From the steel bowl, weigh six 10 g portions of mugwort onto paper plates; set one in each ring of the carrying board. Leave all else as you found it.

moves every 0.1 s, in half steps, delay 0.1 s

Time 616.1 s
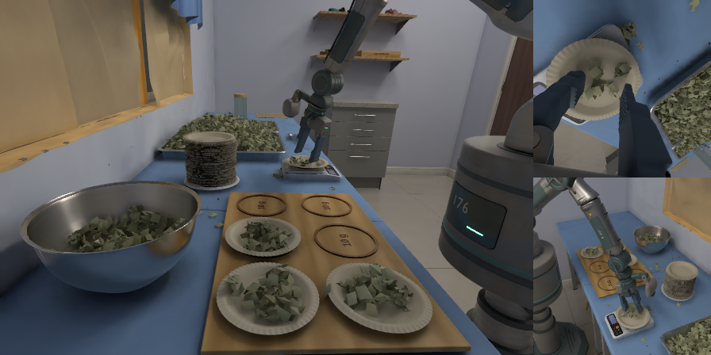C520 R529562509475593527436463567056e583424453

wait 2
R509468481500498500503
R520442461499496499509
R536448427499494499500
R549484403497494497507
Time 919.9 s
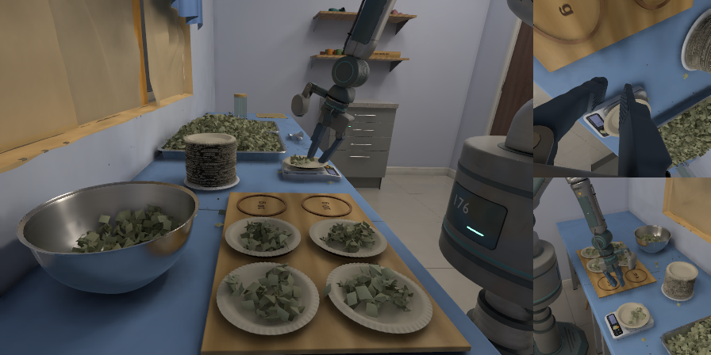C520 R534555469472594521424465554024e585408433

hold
hold
R515506511500490493500
R529516526501478487503
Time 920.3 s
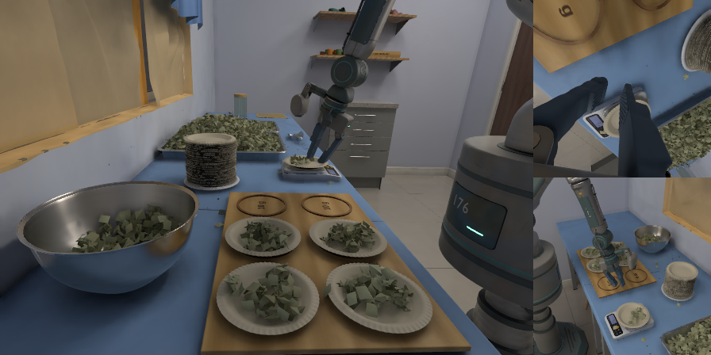C520 R534555469472594520424466555024e585409433

R534522535500472486500
R534520531500472488505
R534520529498472492500
R537520529496472493500
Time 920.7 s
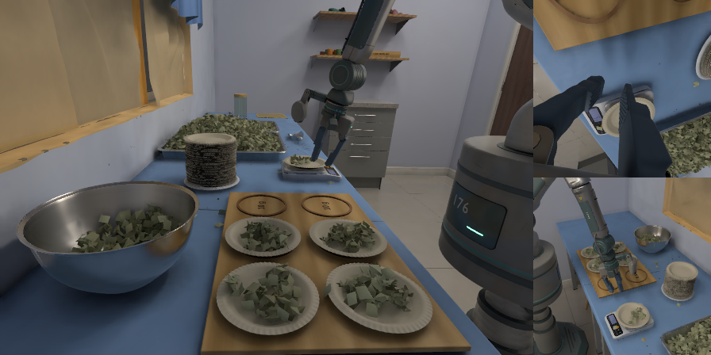C520 R539559475478596517413473541030e585411439

R537524530496470495500
R535524530495470498500
R533528523494470500500
R526530518494468502503
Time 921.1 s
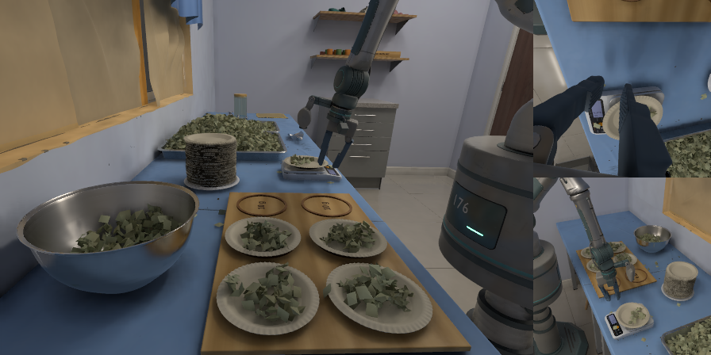C520 R546564481480597510405478524030e588415447

R516534509495464505500
R509534503497464507500
R502524500499472506500
hold
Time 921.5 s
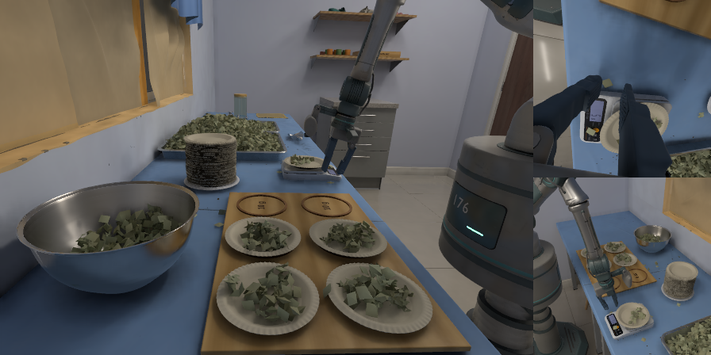C520 R550571484476597501403476502033e589421455

hold
hold
hold
hold
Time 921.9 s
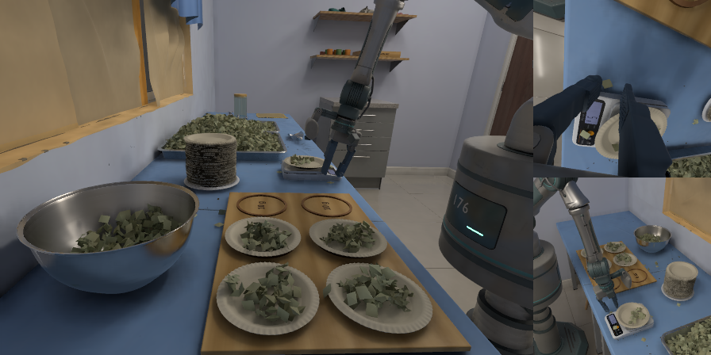C520 R549573484475597499403475496033e589423456

hold
hold
hold
R504500496
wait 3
R504520498
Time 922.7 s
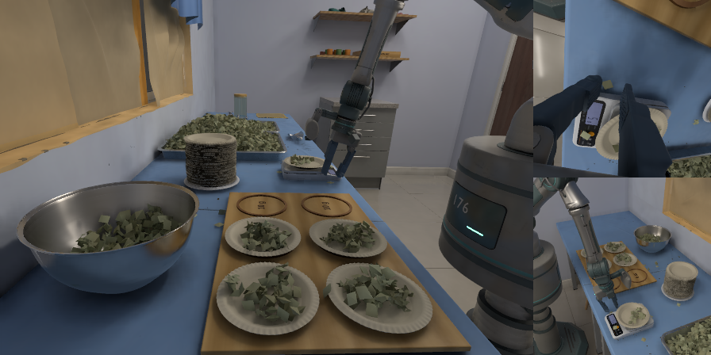C520 R550573484475597499403475496033e589423457

R506538498
R506540498
R504522500500500502488
R508510498
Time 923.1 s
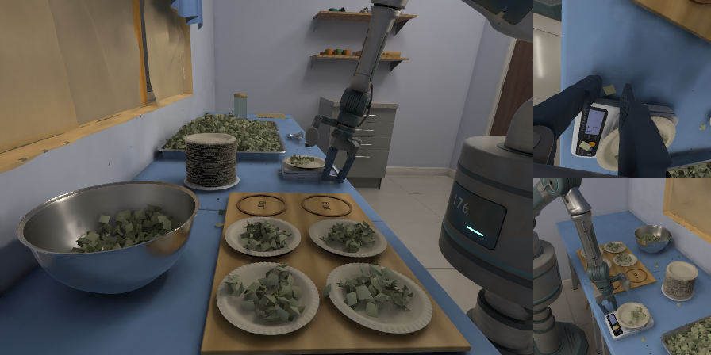C520 R550579484475597499403475496033e587427459

R512506498500500504482
R512504498500500512500
R510502498499500520496
R508500498501500530500
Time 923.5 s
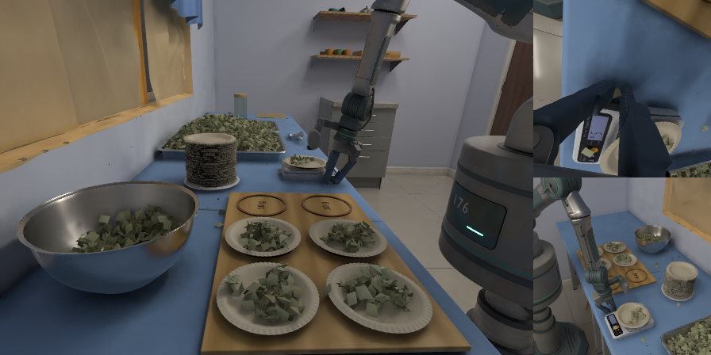C520 R552581484472596498404472496013e588429462

R508498500501500534500
R506498502501500526500
hold
hold
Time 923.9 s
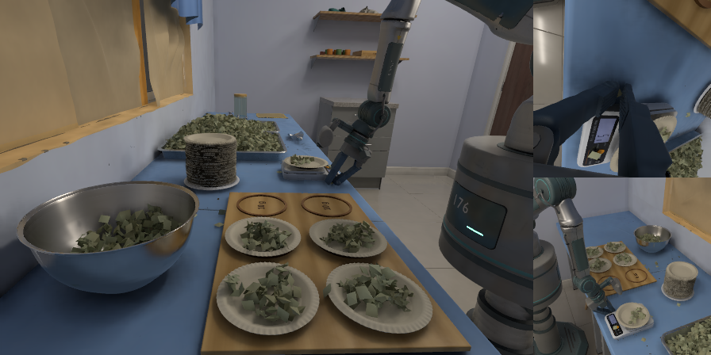C520 R553581484454589498411454497007e594432468

hold
R502492498
R502486498
R502476498
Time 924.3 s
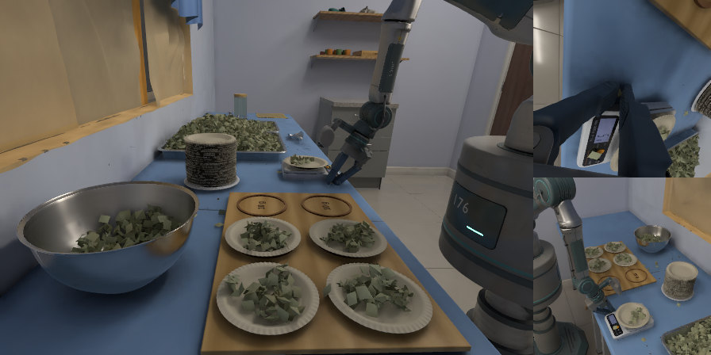C520 R553581484453588498412453496007e595432468

R502472498
R502468498
R502470498
R500478498
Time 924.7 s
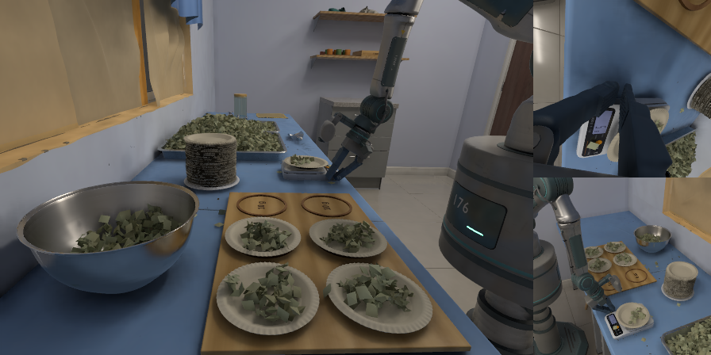C520 R553577484453588498412453496007e596428466

hold
hold
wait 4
R500496500
hold
